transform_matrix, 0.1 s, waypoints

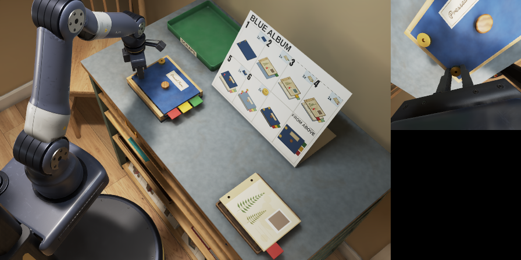R 512 26 65, 1 0 -100, -72 -69 -1, 24. Base. Camera -197 -645 1196, 45 29 -84, 52 -85 -1
matrix: 0.693 -0.721 0.009 0.512 -0.721 -0.693 0.001 0.026 0.005 -0.007 -1.000 0.065; gripper: 0.024
base: 0.000 0.000 0.000

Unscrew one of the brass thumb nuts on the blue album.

matrix: 0.998 -0.067 0.003 0.512 -0.067 -0.998 -0.003 0.026 0.003 0.003 -1.000 0.064; gripper: 0.012
base: 0.001 -0.001 0.000
